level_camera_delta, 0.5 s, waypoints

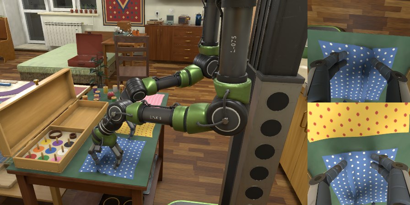R -136 574 898, 1 100 0, 98 -1 -18, 55, tips 0 -37 145, 12 36 147, -12 36 147. L -170 575 702, 1 100 0, -98 1 18, 55, tips 0 37 146, 12 -35 147, -12 -35 147. Base. Camera 1371, 1 42 91, 100 -1 0

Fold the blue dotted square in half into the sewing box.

R472503504500500500515t500491500i500508500m500508500 L473503503500500500515t500508500i500492500m500492500
